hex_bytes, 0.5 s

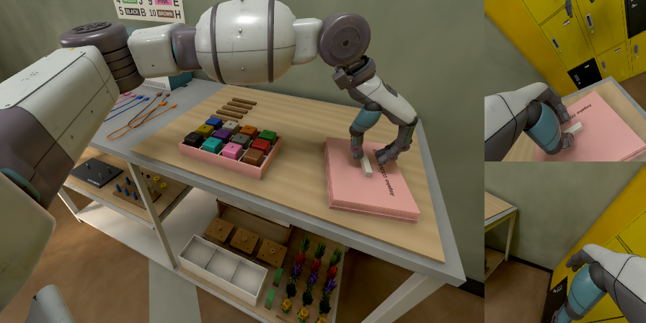R 704 129 -85, 0 100 0, 64 0 77, 119, tips 21 -14 152, 30 130 154, 6 130 155. L 289 296 393, 3 100 -1, -97 3 22, 28, tips 21 -33 153, 30 -82 154, 6 -82 154. Base. Head 40 39. Camera 377, 0 63 78, 100 0 0

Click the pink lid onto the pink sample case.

8008008008008008000008008008008008008008008008007FD8068E1800800800DE28007BB801800850801800874801800800800800800
